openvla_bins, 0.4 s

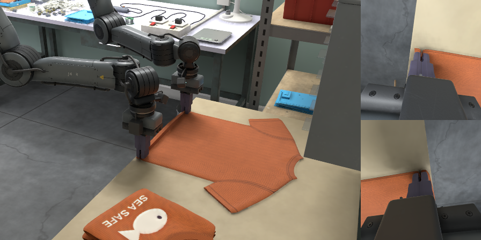R -103 88 1091, -4 88 47, -91 -22 34, 3. L 19 -37 1332, -3 88 48, 91 22 -35, 3. Base. Camera 1366, 4 -88 -47

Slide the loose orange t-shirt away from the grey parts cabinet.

115 125 133 128 128 128 0 115 125 133 128 128 128 0 128 128 128
